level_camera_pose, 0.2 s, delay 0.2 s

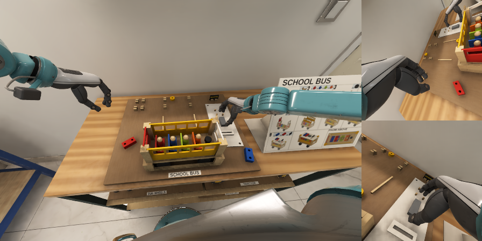R 204 416 373, -23 97 1, -5 -3 100, 69, tips 15 5 124, 24 89 126, 6 89 125. L -261 272 294, 0 100 1, -55 1 -83, 14, tips 15 -32 125, 24 -62 126, 6 -61 125. Base. Head -16 50. Camera 485, 0 77 64, 100 0 0
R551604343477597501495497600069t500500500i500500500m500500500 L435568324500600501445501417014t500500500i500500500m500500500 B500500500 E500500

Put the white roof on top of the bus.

R551610343478598502496497600056t500508500i500496500m500492500 E501500
